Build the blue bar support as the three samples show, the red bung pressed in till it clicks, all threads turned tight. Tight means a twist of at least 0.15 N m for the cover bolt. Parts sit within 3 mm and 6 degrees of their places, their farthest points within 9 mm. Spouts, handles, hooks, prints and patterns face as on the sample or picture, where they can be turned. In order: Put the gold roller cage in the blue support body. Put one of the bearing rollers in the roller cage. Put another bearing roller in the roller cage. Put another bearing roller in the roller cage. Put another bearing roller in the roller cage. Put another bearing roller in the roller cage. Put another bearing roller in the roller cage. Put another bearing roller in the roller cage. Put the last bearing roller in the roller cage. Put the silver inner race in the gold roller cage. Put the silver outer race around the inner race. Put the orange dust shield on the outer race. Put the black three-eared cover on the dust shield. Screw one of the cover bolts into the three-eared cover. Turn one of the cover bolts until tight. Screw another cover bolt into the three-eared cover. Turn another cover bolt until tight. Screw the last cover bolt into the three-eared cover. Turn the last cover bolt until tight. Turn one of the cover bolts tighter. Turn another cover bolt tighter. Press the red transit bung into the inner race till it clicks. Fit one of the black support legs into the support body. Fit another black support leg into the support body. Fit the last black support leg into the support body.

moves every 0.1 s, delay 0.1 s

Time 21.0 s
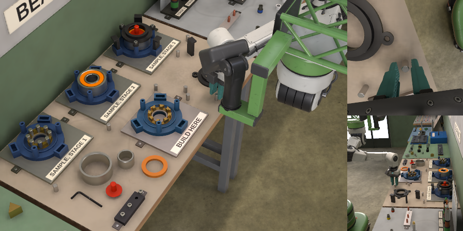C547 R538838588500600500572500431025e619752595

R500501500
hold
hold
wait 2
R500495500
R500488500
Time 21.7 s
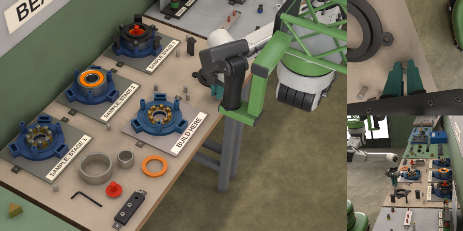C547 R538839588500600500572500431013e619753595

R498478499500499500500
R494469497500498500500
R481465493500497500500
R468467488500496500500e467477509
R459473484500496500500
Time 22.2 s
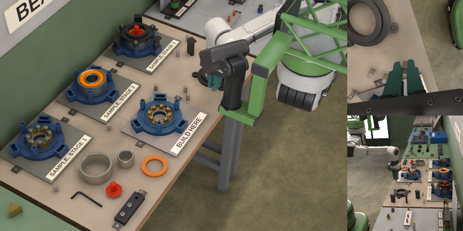C547 R532825586500600500574500433013e616745596

R455479482500496500500
R452485482500496500500
R450490482500496500500
R450493481500496501500e444499503
R450497481500496501500e445500500
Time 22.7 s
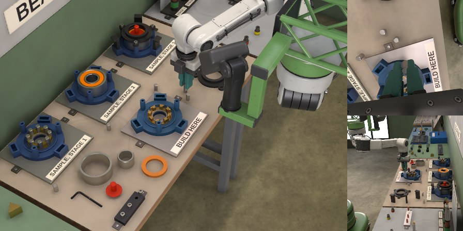C547 R507816577501600500579500439013e590740601

R451503482500496500500
R453509483500496500500
R462515486500496501500
R473520489500496501500
R485518494500496501500
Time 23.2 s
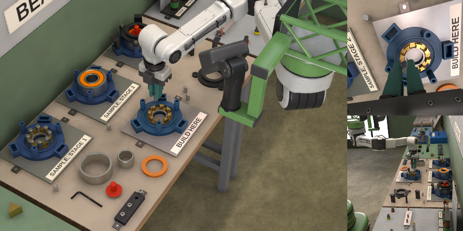C547 R484821568500600500584500445013e563744600

R494513497500497500500
R499507500
hold
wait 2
R500500500
R500503500
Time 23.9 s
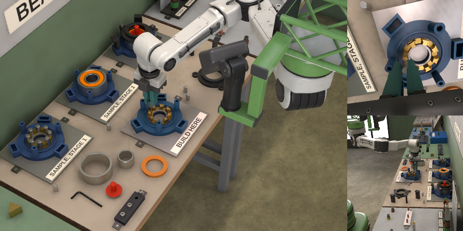C547 R481826567500600500585500448013e559748599

R500505500
R500506500e500499500
R500505500e500499500
R500505500
R500505499
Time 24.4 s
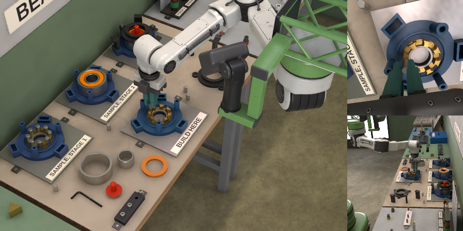C547 R481828567500600500585500448013e558749599

R500506499
R500505500
R500505500
R500505500
R500505500
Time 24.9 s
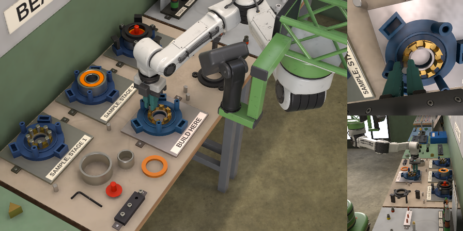C547 R481831567500600500585500448013e558751599

R500503500
hold
hold
R500499500
R500497500
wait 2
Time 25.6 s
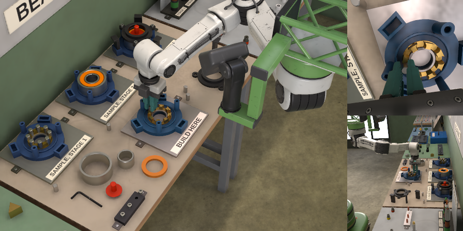C547 R481832567500600500585500448013e558752599

hold
R500500500
R500501500
R500502500
R500502500
hold
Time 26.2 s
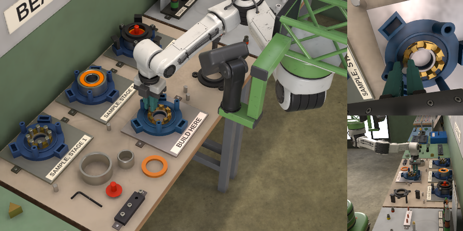C547 R481832567500600500585500448013e558752599

hold
R500501500500500500510
R500501500500500500507
hold
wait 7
R501494500
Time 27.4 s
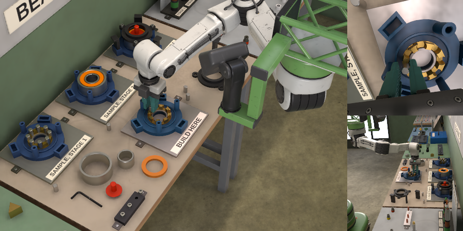C547 R481833567500600500585500448020e558752599

R501487500500499500500
R502476502500496500500
R506469506500493500505
R518472518500488500500e526480505
R530481530500484500500e538482506
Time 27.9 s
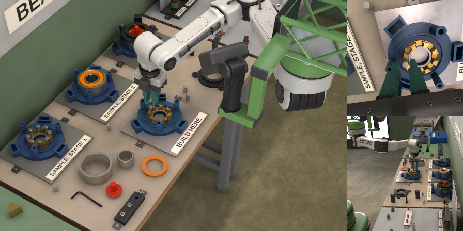C547 R482824568500600500588500453020e560747599

R537493538500482500500
R538502539500481500500
R537511539500481500500
R536516536500481500500e540505501
R530521530500482499500
